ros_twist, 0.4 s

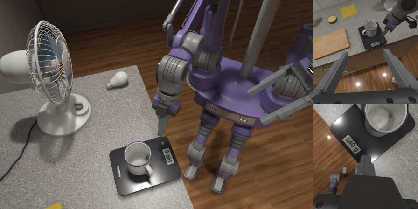R 399 -176 95, 29 0 -96, 0 -100 0, 0. L 362 66 337, 42 -61 -68, -85 -53 -5, 80. Camera 803 18 797, -56 -29 -78, -46 89 -1

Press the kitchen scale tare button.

right_twist: {linear: {x: -0.007, y: 0.006, z: -0.101}, angular: {x: -0.01, y: 0.01, z: 0.00}}
right_gripper: {position: 0.000}
left_twist: {linear: {x: 0.000, y: 0.000, z: 0.000}, angular: {x: 0.00, y: 0.00, z: 0.00}}
left_gripper: {position: 0.080}
